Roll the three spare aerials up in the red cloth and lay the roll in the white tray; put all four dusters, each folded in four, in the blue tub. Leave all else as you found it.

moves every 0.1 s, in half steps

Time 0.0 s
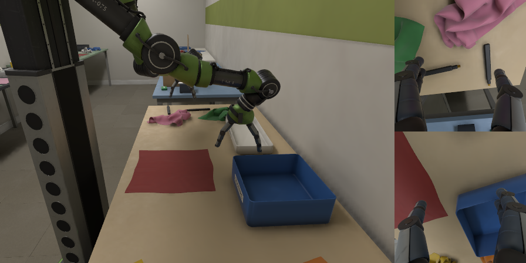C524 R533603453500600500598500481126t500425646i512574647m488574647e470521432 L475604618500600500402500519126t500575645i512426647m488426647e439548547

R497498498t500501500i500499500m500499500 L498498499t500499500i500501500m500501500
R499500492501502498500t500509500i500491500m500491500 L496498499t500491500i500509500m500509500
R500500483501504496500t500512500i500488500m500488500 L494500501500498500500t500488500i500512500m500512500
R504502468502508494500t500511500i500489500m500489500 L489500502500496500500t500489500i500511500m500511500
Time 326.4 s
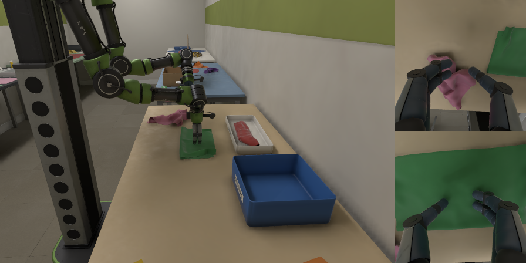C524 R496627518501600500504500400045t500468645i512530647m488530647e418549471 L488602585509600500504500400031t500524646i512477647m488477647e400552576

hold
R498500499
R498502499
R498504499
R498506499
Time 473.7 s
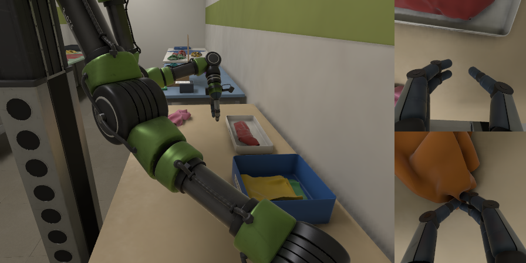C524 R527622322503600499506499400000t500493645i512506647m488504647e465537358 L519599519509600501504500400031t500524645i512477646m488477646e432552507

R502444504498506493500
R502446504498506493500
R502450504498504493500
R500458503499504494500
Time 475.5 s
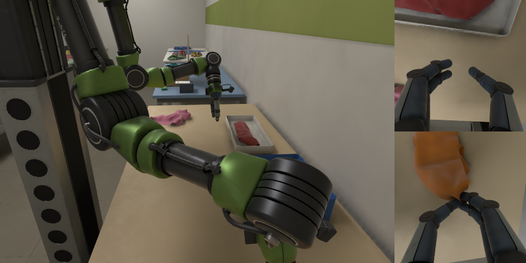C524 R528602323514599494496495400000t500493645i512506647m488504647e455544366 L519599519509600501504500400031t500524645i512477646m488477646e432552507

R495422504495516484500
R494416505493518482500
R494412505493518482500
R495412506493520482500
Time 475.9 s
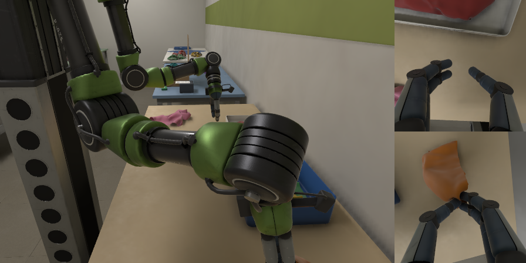C524 R528589323523597489485492401000t500493645i512506647m488504647e450547370 L519599519509600500504500400031t500524645i512477646m488477646e432552507

R495410506494520481500
R495412506494518481500
R495410506494518481500
R494412505495516484500
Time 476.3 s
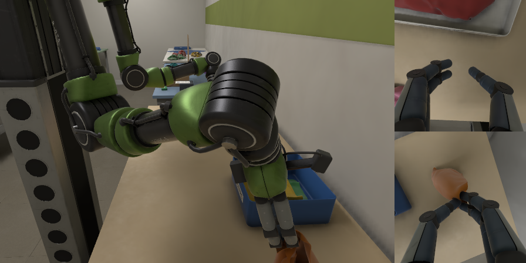C524 R528574324531593483474491404000t500493645i512506647m488504647e446548373 L519599519509600500504500400031t500524645i512477646m488477646e432552507

R494412505496514482500
R492412507498514483500
R492412507498512483500
R493412510498512483500
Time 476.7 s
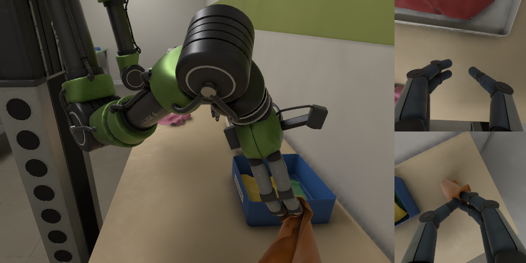C524 R527559325539590478465492407000t500493645i512506647m488504647e445549373 L519599519509600500504500400031t500524645i512477646m488477646e432552507

R493412510498512483500
R493412510498512483500
R494410508498512483500
R494410508498512483500
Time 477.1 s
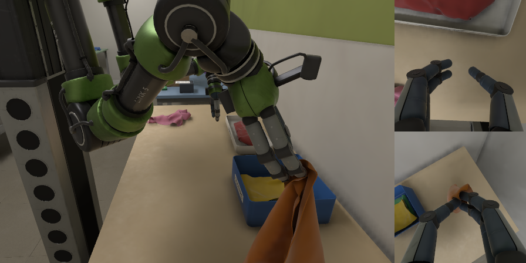C524 R526545326545585474458495409000t500493645i512506647m488504647e445549373 L519599519509600500504500400031t500524645i512477646m488477646e432552507

R492412507496514485500
R492412507496512485500
R492418507498512486500
R494426508498510486500
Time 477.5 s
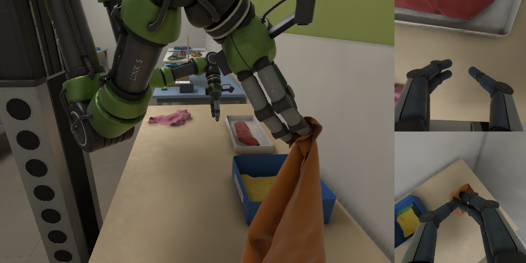C524 R526531327550581469451497413000t500493645i512506647m488504647e447548371 L519599519509600500504500400031t500524645i512477646m488477646e432552507

R495438506498510489500
R496448505498508489500
R495460504
R495470504499504494500
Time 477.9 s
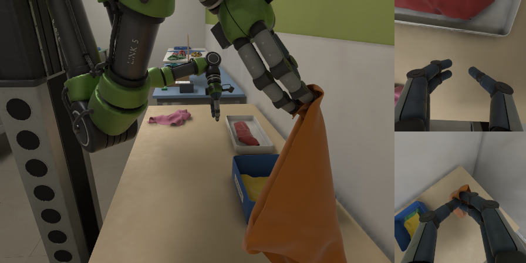C524 R525522328553577466447499415000t500493645i512506647m488504647e449547369 L519599519509600500504500400031t500524645i512477646m488477646e432552507

R496480502
hold
hold
hold
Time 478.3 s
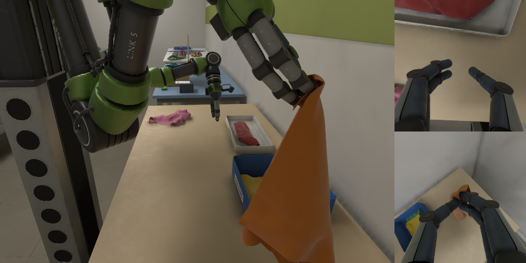C524 R525519328554577465446500416000t500493645i512506647m488504647e450546368 L519599519509600500504500400031t500524645i512477646m488477646e432552507

hold
hold
hold
hold
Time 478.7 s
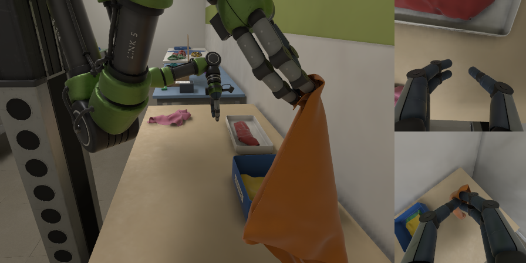C524 R525519328554577465446500416000t500493645i512506647m488504647e450546368 L519599519509600500504500400031t500524645i512477646m488477646e432552507

hold
hold
hold
hold
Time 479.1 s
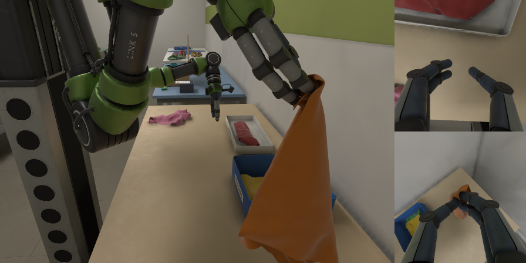C524 R525519328554577465446500416000t500493645i512506647m488504647e450546368 L519599519509600500504500400031t500524645i512477646m488477646e432552507

hold
hold
hold
hold
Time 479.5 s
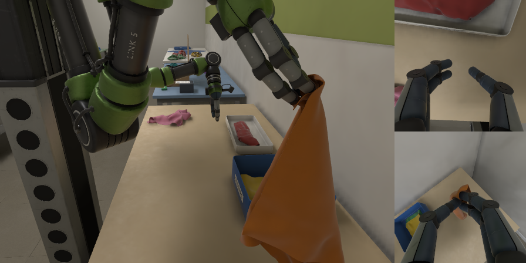C524 R525519328554577465446500416000t500493645i512506647m488504647e450546368 L519599519509600500504500400031t500524645i512477646m488477646e432552507

hold
hold
hold
hold
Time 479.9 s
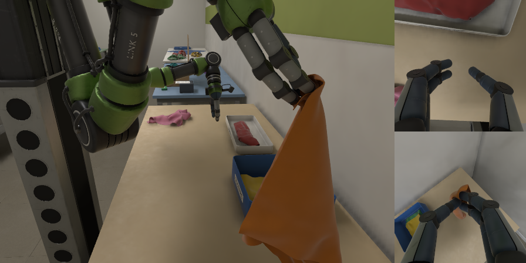C524 R525519328554577465446500416000t500493645i512506647m488504647e450546368 L519599519509600500504500400031t500524645i512477646m488477646e432552507

hold
hold
hold
hold
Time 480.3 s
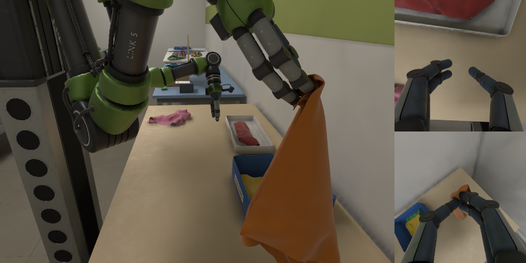C524 R525519328554577465446500416000t500493645i512506647m488504647e450546368 L519599519509600500504500400031t500524645i512477646m488477646e432552507

hold
hold
hold
hold
